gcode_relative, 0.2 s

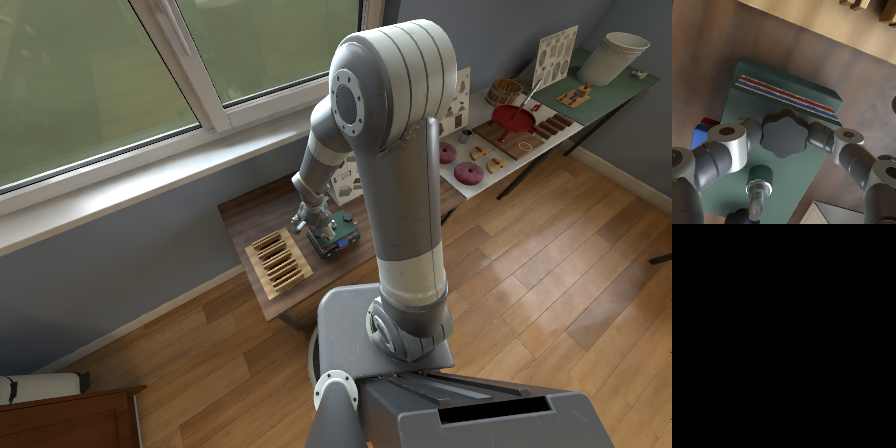R 419 180 863, 0 0 -100, 71 70 0, 34, tips 0 -30 175, 30 94 176, 0 28 177, -30 95 176. Base. Camera 7 151 1605, 51 -5 -86, -9 -100 0

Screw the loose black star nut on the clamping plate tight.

G91 G1 X0.0 Y0.1 Z-0.2 A0.1 B0.0 C-23.6 S19.7
